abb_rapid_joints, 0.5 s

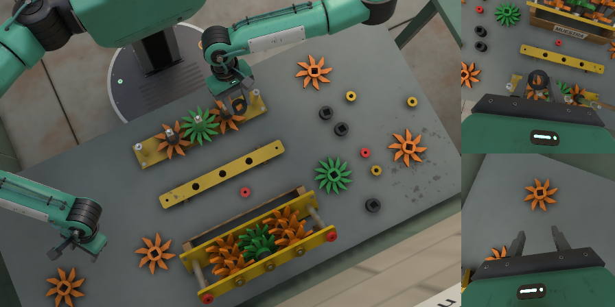R joints 107 60 -118 108 64 -82 -74, 605 -436 118, 29 -40 -87, -82 -57 -1, 57. L joints 108 35 -96 140 74 -92 -71, 433 113 214, 51 5 -86, 8 -100 -1, 40. Torso joints 628. Base. Camera 712 -60 1367, -14 8 -99, 43 90 1
T_ROB_R: MoveAbsJ [106.7,60.3,-117.5,107.5,64.3,-81.7,-73.8], vmax, fine, tool0;
T_ROB_R: g_MoveTo 56.7;
T_ROB_L: MoveAbsJ [108.1,35.3,-96.1,140.0,74.0,-92.1,-70.9], vmax, fine, tool0;
T_ROB_L: g_MoveTo 40.4;
Set_torso [628.2];
Set_base [0.0,0.0,0.0];

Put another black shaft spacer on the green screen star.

T_ROB_R: MoveAbsJ [102.4,59.7,-118.2,89.1,65.9,-75.6,-78.9], vmax, fine, tool0;
T_ROB_L: MoveAbsJ [107.0,17.1,-94.8,135.2,74.7,-93.4,-62.2], vmax, fine, tool0;
T_ROB_L: g_MoveTo 30.5;
Set_torso [626.9];
Set_base [-0.1,0.0,0.0];
